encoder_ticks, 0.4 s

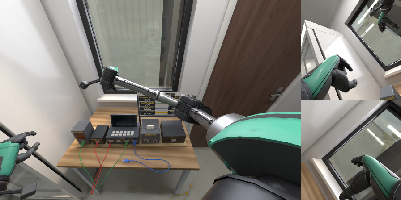R joints 64 28 -56 93 1 -78 51, 658 -143 1286, 54 -26 -80, 82 -5 57, 96, tips 15 -12 123, 21 106 124, 4 106 125, -13 107 122, -29 104 102. L joints -1 59 -23 118 -71 -25 121, 520 222 1174, 86 -22 -47, -45 11 -88, 17, tips 15 -24 124, 15 -69 126, 6 -43 74, -10 -40 66, -21 -39 60. Torso joints 452. Base. Head -32 34. Camera 76 -46 1529, 70 -43 -57, -52 -85 0
2782,2366,1416,3111,2065,1166,2633,96,15,-12,123,21,106,124,4,106,125,-13,107,122,-29,104,102,2032,2717,1782,3395,1242,1758,3426,17,15,-24,124,15,-69,126,6,-43,74,-10,-40,66,-21,-39,60,452,0,0,2048,1689,2440

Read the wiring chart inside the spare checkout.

2879,2521,1353,3037,2396,1112,2671,96,15,-12,123,21,105,124,4,106,125,-12,107,121,-29,104,103,2030,2716,1783,3395,1241,1759,3427,17,15,-24,125,15,-69,126,6,-43,74,-10,-40,66,-21,-39,59,452,0,0,2048,1689,2440
